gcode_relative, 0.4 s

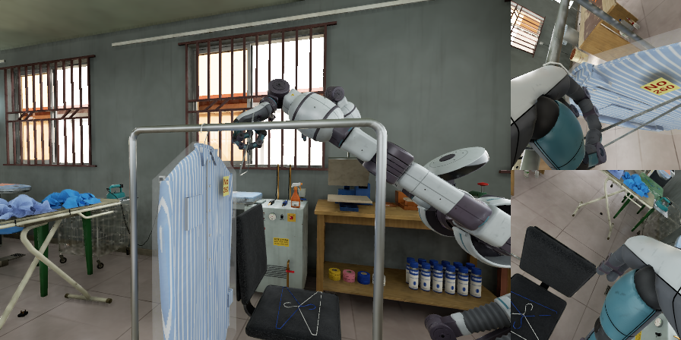R 744 -214 1382, -13 1 -99, 99 0 -13, 119, tips 21 -14 152, 30 130 154, 6 130 155. L 950 440 1286, -18 41 -90, -90 -43 -2, 0, tips 25 -48 133, 30 -64 136, 9 -56 79. Camera 710 1269 1247, 25 -97 -4, -97 -25 1

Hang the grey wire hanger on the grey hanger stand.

T2 G91 G1 X2.4 Y5.3 Z-16.6
